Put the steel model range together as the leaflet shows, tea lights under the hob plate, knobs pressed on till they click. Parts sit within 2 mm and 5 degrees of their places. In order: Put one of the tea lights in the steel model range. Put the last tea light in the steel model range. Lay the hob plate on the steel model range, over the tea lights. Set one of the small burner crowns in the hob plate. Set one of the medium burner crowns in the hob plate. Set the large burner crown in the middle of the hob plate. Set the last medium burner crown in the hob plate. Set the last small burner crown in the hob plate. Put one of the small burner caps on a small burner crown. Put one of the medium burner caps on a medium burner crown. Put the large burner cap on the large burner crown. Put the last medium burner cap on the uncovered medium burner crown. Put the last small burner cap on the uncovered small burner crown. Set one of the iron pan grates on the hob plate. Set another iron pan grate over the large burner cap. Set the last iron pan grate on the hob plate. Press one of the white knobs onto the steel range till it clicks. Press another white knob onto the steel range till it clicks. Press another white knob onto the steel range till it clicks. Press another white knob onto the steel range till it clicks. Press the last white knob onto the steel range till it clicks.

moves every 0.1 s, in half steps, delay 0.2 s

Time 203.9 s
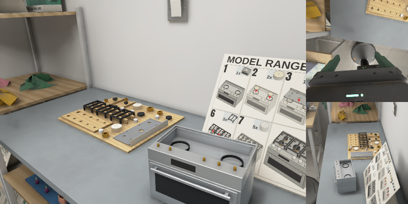C521 R366529435500600500590500456110e349427355

hold
B504497496
B514489487
R503500500 B526479477
B532474472
B529477474
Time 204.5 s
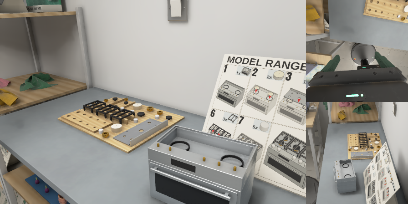C521 R369528435500600500589500455110e352427356

B519485483
hold
hold
hold
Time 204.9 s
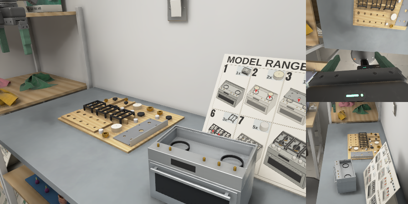C521 R393529440500600500586500449110e368427361

hold
hold
hold
hold
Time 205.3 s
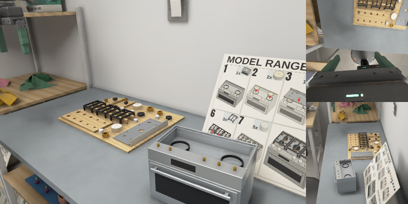C521 R391529439500600500586500449110e368427361

R515500497500500500460
R534500498500502500460
R559500496500514500460
R580500496500526500500
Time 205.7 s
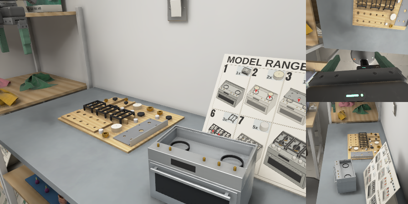C521 R394529439500600500586500449110e368427361

R599502493500542500460
R607508492501556498463
R610514492501562498500
R609520493498562499500
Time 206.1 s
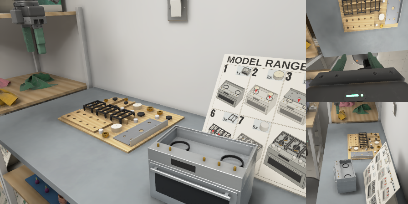C521 R412529438499600500571500430057e372428365

R607528492498562499500
R604538492500562497500
R599548493501564498500
R592560495501564498500
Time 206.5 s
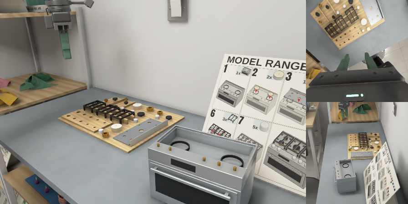C521 R435534437499600500532500405048e381431374

R583572495500562497500
R573582495498562499500
R559592496500562500500
R548598496501560498500
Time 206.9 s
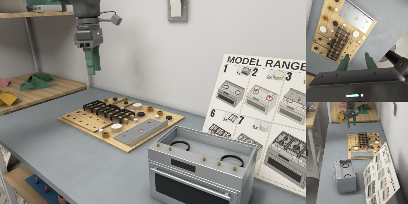C521 R454548436500600500486500401048e394437384

R534604498500550497500
R524606497500536497500
R511600499501518498500
R504586498
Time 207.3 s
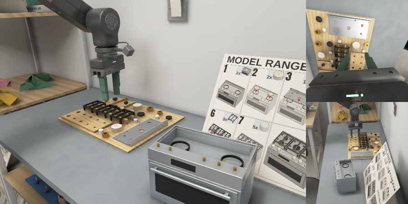C521 R464570435499600499449499414048e408447394

R501562498
R500540500
R500518500
hold
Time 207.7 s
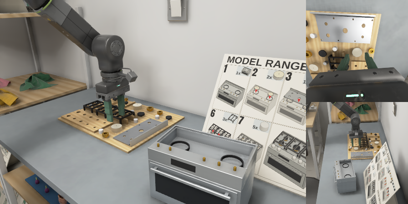C521 R465587435500600500445500417048e415456402

R498498499
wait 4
R497496497
hold
hold
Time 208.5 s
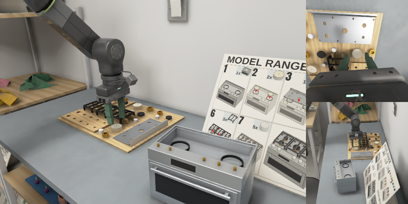C521 R465588435500600500445500417048e416457403

hold
R497508500
R497518500
R497528500
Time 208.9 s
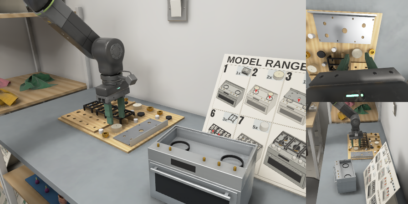C521 R465588435500600500445500417048e416457403

R496532499
R496528499
R498520499
hold
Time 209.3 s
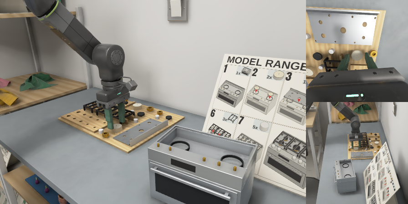C521 R465593435500600500445500417048e418460406

R498502499
hold
R498500499500500500483
hold
R498498499
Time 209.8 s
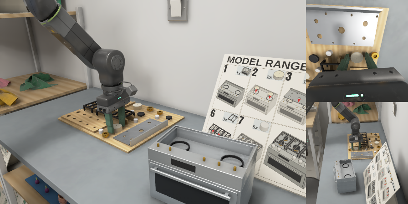C521 R465596435500600500445500417048e419462407

hold
hold
hold
R498498499500500500492
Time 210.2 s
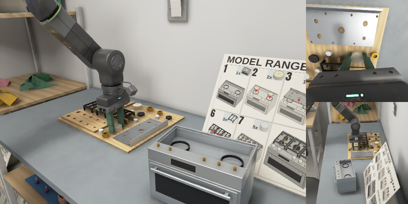C521 R465596435500600500445500417037e419462407

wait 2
R500484500
R500468500
R500442497
R502422491
R510408479
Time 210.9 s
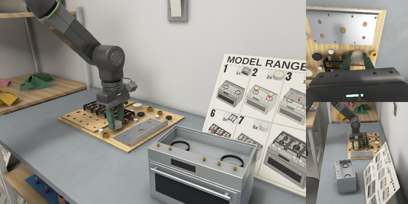C521 R465593435500600500445500417037e418460405

R520406467
R532414451
R542428436
R550444424
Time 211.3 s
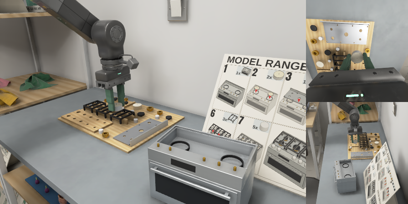C521 R468573430500600500445500417037e413450396

R555460418
R557474412
R559484411
R560490409
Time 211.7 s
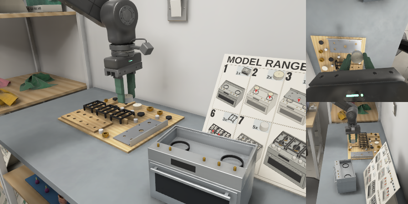C521 R480562414499600500445500417037e414445384

R558496408
R557498409
R559498411
R559498411
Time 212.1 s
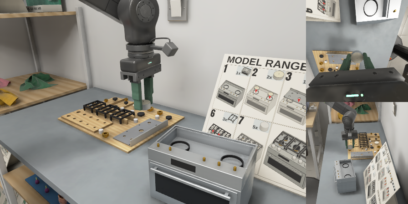C521 R493561394499600500445500417037e421446376

R557500412
R552502418
R543506432
R528512455
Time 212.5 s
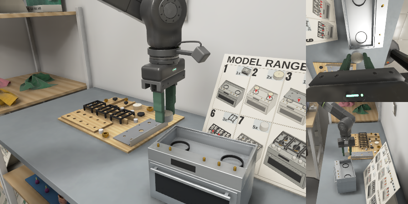C521 R506561376499600500445500417037e429449368

R512518476
R504510490
hold
hold
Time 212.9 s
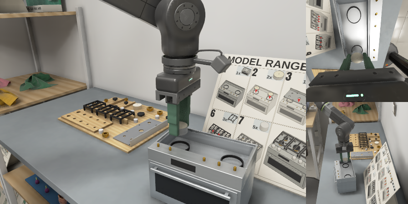C521 R511564367499600500445500417037e435452364

R497498500
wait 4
R497506500
R497514500
R500524500
R500528500
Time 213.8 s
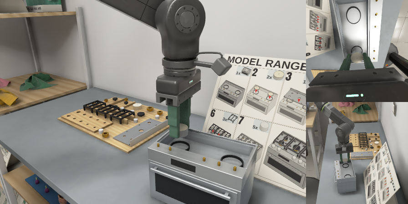C521 R511565367500600500445500417037e435453364

R498524499
R496518499
R497512500
R497508500
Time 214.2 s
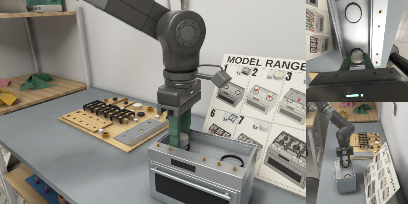C521 R512571367500600500445500417037e438455364

R498506499
R498506499
R497504500
hold
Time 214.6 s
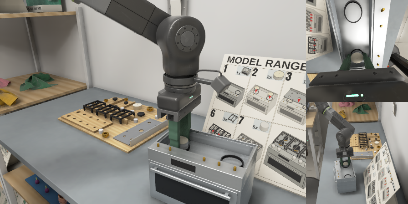C521 R512573367500600500445500417037e439456365

hold
R497500500500500500510
R497500500500500500506
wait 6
R497492500
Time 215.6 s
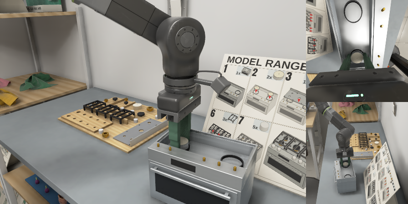C521 R512573367500600500445500417037e439457365

R497480500
R495462509
R489450528
R483454557500500500505
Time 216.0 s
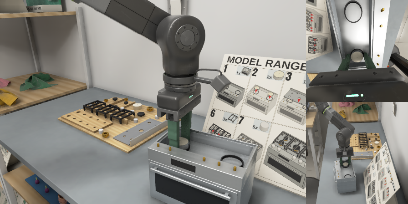C521 R512572367500600500445500417043e438456365

R475470584
R470484599
R469490603
R471494604
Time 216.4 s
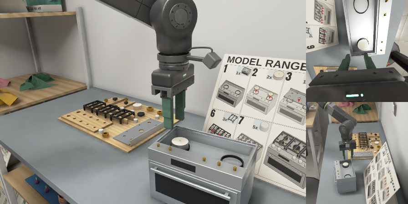C521 R509564376500600500445500417043e433452369

R471496604
R469498603
R469498603
R469498603
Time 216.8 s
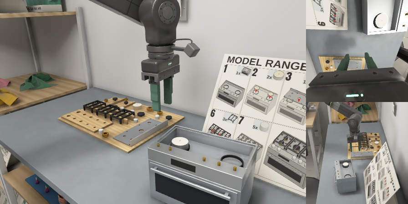C521 R503562401500600500445499417048e428452379

R469498603
R469500603
R469502603
R469502603
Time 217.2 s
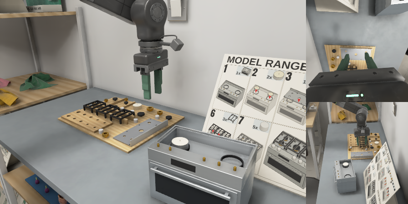C521 R497562420500600499445499417048e425455390

R469504603
R469510603
R471514601
R471520601
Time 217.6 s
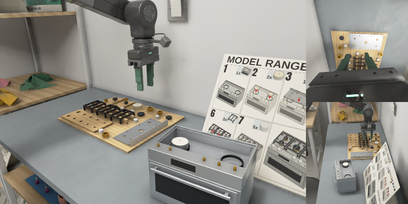C521 R491563443500600499445499417048e422460401

R472526600
R473538593
R475552587
R480564570
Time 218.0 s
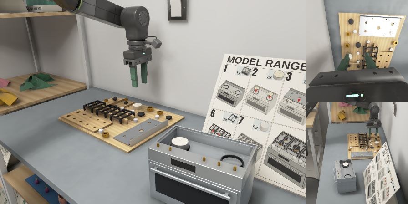C521 R485568468500600499445499417048e420470413

R486572546
R493564520
R496546507
R497524500
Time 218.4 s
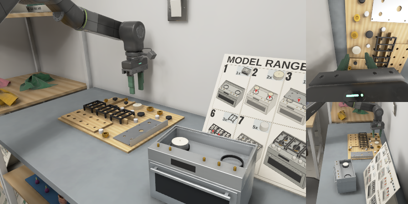C521 R481581483500600499445499417048e420483424

R498508499
hold
hold
R500508497
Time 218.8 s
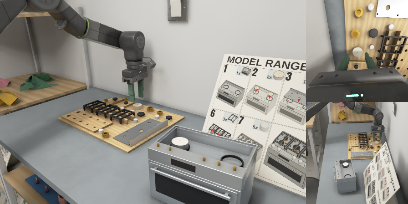C521 R480588484500600500445500417048e421487426

R500516494
R498526493
R497530495
R498528496
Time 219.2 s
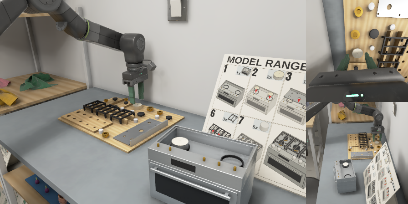C521 R480590483500600500445500417048e421488426

R498518499
R498508499
R498502499
hold
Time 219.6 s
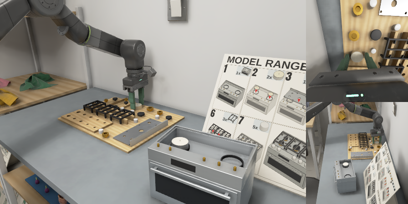C521 R480596483500600500445500417048e422490427

R498498499500500500483
hold
hold
hold
hold
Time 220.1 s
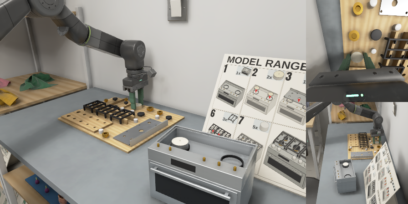C521 R480596483500600500445500417037e422491427

hold
R498498499501500498492
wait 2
R498486499
R500468497
